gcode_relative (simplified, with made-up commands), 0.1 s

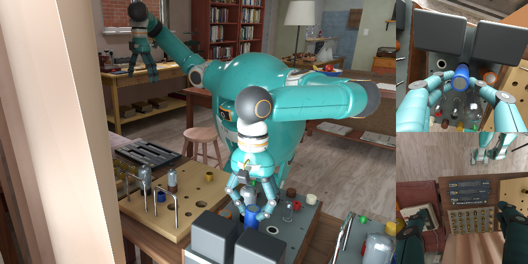R 363 -299 321, 0 0 -100, 0 100 0, 126, tips 0 -75 146, 12 74 147, -12 74 147. L 589 350 140, -1 6 -100, 25 -97 -6, 23, tips 0 18 144, 12 -21 146, -12 -22 146. Base. Camera 1058 603 520, -70 -61 -36, -66 75 1

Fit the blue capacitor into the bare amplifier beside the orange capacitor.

T2 G91 G1 X1.1 Y-0.9 Z-0.8 A0.4 B0.3 C0.0 S7.9
